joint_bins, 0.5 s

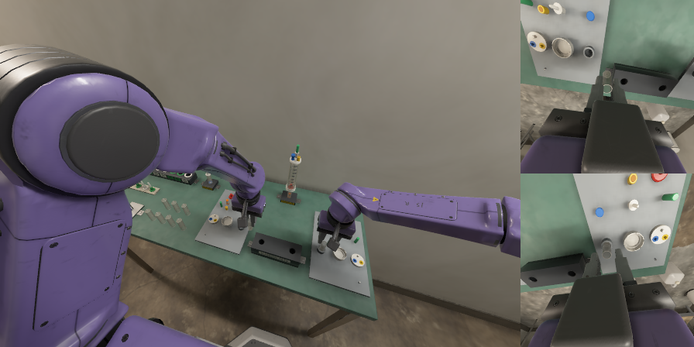R joints 118 34 52 111 86 74 -133, 452 -125 88, 0 0 -100, -4 -100 0, 30. L joints 155 -11 13 116 17 -42 20, 438 137 122, 1 1 -100, -5 -100 -1, 18. Torso joints 781. Base. Camera 130 21 644, 71 19 -68, 25 -97 0

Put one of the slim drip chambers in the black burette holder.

128 128 128 128 128 128 128 81 123 132 152 132 97 138 168 38 128 128 128 128
